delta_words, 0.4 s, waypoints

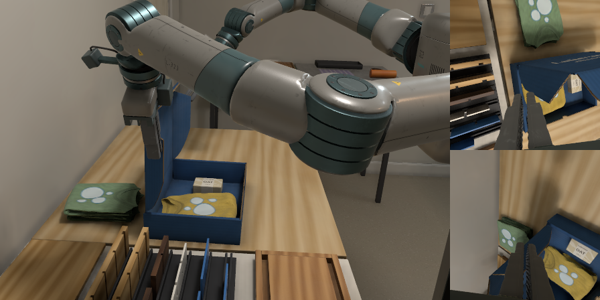R -90 319 1197, -52 74 -42, 83 56 -4, 5. L -128 315 777, 2 92 40, 6 -40 92, 7. Base. Camera 557, 1 37 93, 100 -3 0

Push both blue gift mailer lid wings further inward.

R left 3 down 6 near 11 cw 1 open 2 L left 2 down 3 away 10 tipaway 3 cw 1 open 1 B500500500
